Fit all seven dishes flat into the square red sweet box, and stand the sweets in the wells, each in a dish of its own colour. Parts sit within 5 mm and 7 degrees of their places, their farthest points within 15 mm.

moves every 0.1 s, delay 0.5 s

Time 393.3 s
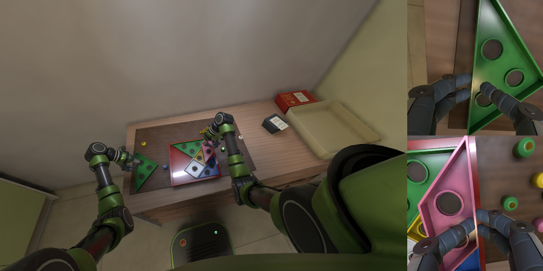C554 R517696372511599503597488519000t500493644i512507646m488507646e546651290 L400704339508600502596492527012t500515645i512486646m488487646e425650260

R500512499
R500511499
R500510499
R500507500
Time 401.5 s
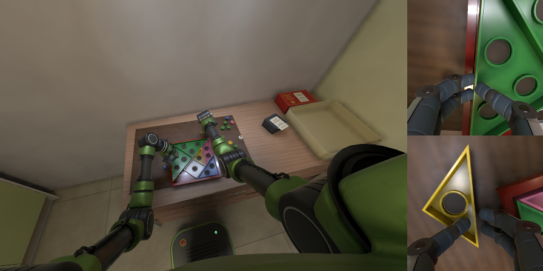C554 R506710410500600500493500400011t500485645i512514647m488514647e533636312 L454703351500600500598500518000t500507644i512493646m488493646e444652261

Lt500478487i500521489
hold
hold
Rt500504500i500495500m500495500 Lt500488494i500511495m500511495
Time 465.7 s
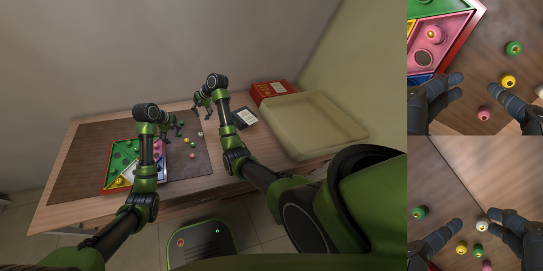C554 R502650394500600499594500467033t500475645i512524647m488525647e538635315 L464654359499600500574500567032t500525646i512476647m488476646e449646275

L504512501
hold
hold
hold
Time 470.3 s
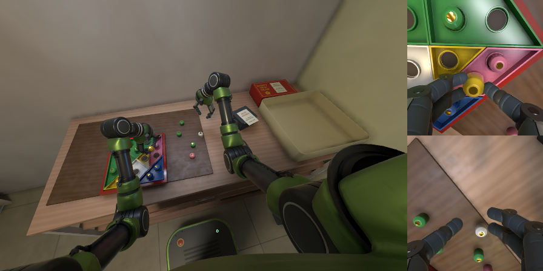C554 R504650397500600500593500464033t500475645i512524647m488525647e539634316 L435657344501600500559499580020t500519645i512482647m488481647e439652261

hold
hold
L501505499
L501511498
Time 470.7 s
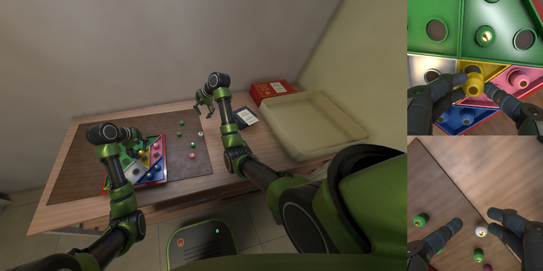C554 R504650397500600500593500464033t500475645i512524647m488525647e539634316 L426658339501600500554500584020t500519645i512482647m488481647e437653258

L502516498
L502517497
L502515498
L501513498
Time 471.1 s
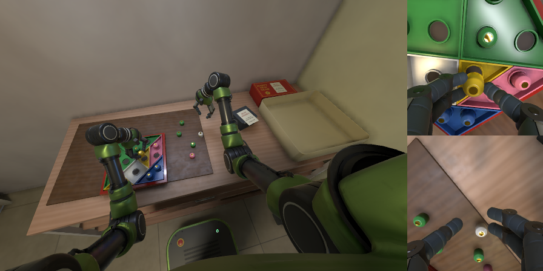C554 R504650397500600500593500464033t500475645i512524647m488525647e539634316 L425658339500600500553500585020t500519645i512482647m488481647e437653258

L500509499
L500507499
hold
hold
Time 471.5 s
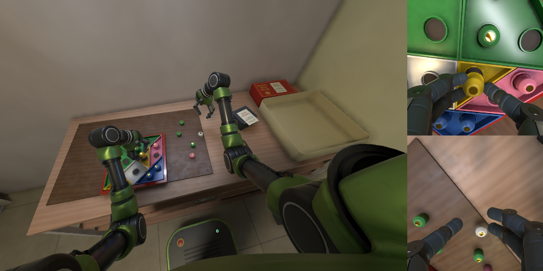C554 R504650397500600500593500464033t500475645i512524647m488525647e539634316 L426662339500600500553500585020t500519645i512482647m488481647e438654255

hold
hold
hold
hold
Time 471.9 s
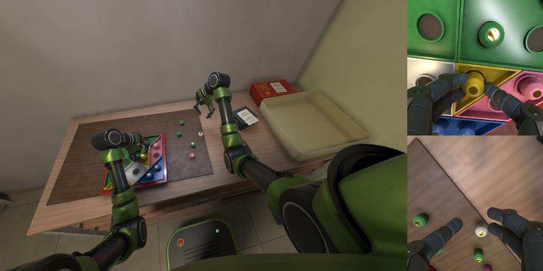C554 R504650397500600500593500464033t500475645i512524647m488525647e539634316 L426665338500600500553500585020t500519645i512482647m488481647e439655253

R500499499500499500500 Lt500496499i500504499m500504499
L500500499500499500500t500499500i500501500m500501500
R500499499500498500500 Lt500502500i500498500m500498500
L500499499500498500500t500503500i500497500m500497500
R500499499500498500500 L500499499500498500500t500504500i500496500m500496500
R500499498 L501497500500498500500t500504500i500495500m500495500
R498500491500498500500 L501490499m500497500
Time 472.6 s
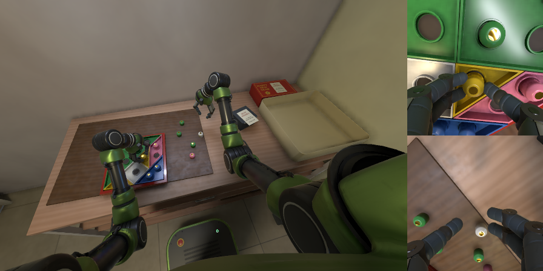C554 R504650397500600500594500465033t500475645i512524647m488525647e539634316 L426666338500600500553500585021t500519646i512481647m488481647e439655253

R495501481500498500500 L500480500t500502500m500499500
R491502465500496500500 L496464501
R487504451500495500500 L490453505500499500500i500500499
R483505441500494500500 L474457513500495500500
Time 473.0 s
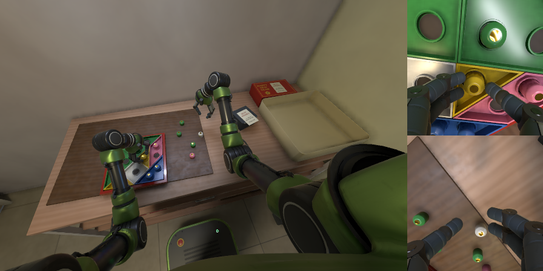C554 R504650397500600500594500467033t500475645i512524647m488525647e539634316 L426666338500600500551500586029t500523646i512477647m488477647e439655253

R482505435500494500500 L459468521500491500500
R481505433499493500500 L447482527500488500500
R481506432499493500500 L444492529500487500500
R481508433499493500500 L452497525500489500500
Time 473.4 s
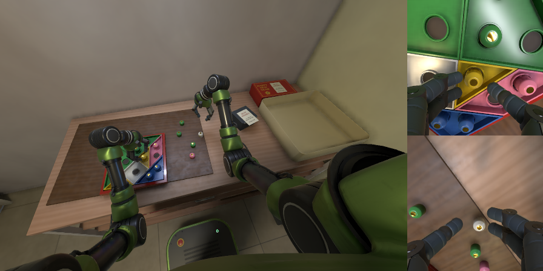C554 R502650390500600500595500469033t500475645i512524647m488525647e538636314 L425660339500600500551500586033t500525646i512475647m488475647e438654255

R482510433499493500500 L464499518501492500500
R483516437500494500500 L479499510
R485522443500495500500
R489526459499496500500 L497499501500499501500
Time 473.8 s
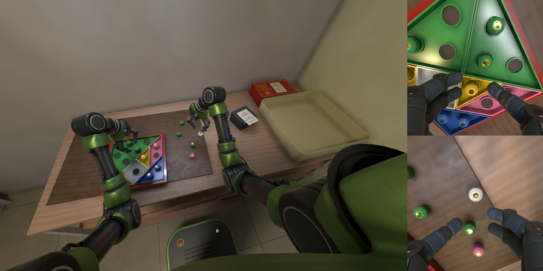C554 R495652368500600500597500477033t500475645i512524647m488525647e537647298 L411650347500600500541500591033t500525646i512475646m488475647e430648268

R494525475
R498518489
L501499500
hold
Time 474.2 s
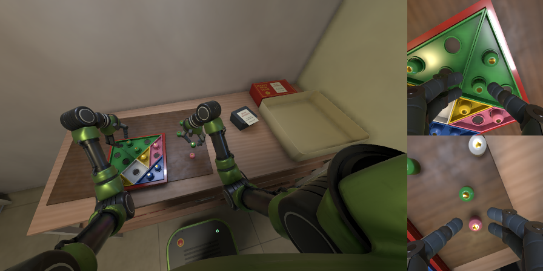C554 R490657348500600501599500484033t500475645i512524647m488525647e539653284 L402650351501600500535500594033t500525646i512475646m488475647e425645272

hold
hold
hold
hold
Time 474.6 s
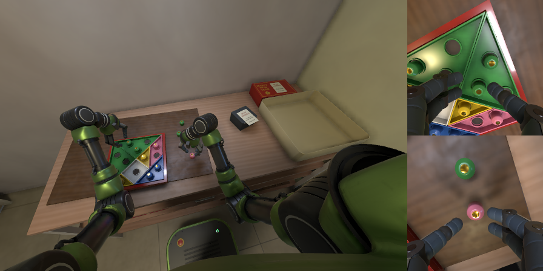C554 R488663342500600500599500486033t500475645i512524647m488525647e541655278 L401650352500600500534500594033t500525646i512475646m488475647e425645272

L502499500
R501500500
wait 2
R501499499
R501499499
hold
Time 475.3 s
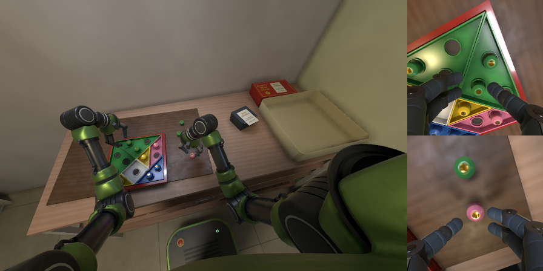C554 R488663342500600499599500486033t500475645i512524647m488525647e541655277 L402650352500600500534500594033t500525646i512475646m488475647e425644272

hold
R501505500501500500500
R500510500
R500515500
R500516499
R500514499
R501512499
hold
